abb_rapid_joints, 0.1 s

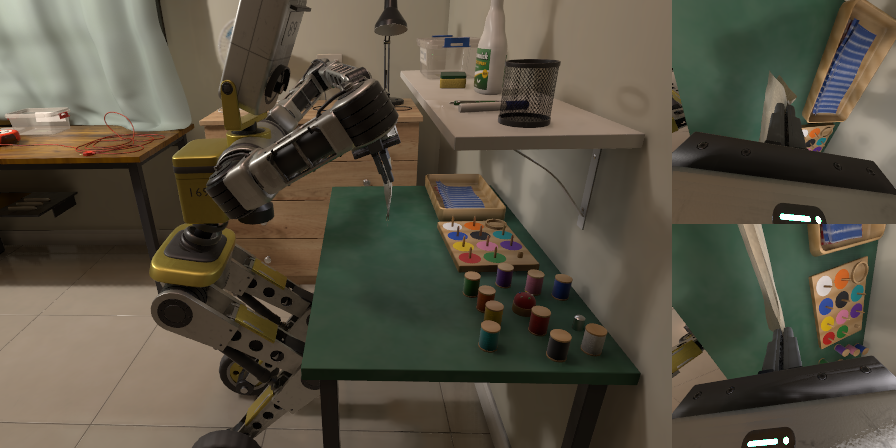R joints 122 20 -92 115 102 -89 8, 362 -25 876, 34 -3 -94, 94 -6 34, 2. L joints 133 50 -105 127 -76 83 -19, 375 164 876, 34 -2 -94, 94 -6 34, 2. Torso joints 174. Base. Camera 246 -1012 1212, -1 91 -42, 100 0 -3
T_ROB_R: MoveAbsJ [122.5,20.4,-91.5,115.3,101.9,-89.4,7.9], vmax, fine, tool0;
T_ROB_R: g_MoveTo 2.2;
T_ROB_L: MoveAbsJ [132.9,50.3,-104.8,127.0,-76.2,82.8,-19.2], vmax, fine, tool0;
T_ROB_L: g_MoveTo 2.2;
Set_torso [173.9];
Set_base [0.0,0.0,0.0];

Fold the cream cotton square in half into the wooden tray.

T_ROB_R: MoveAbsJ [123.9,12.3,-93.1,111.2,96.4,-87.7,11.4], vmax, fine, tool0;
T_ROB_R: g_MoveTo 0.0;
T_ROB_L: MoveAbsJ [134.1,59.8,-106.4,130.4,-83.6,82.5,-24.4], vmax, fine, tool0;
T_ROB_L: g_MoveTo 0.0;
Set_torso [175.7];
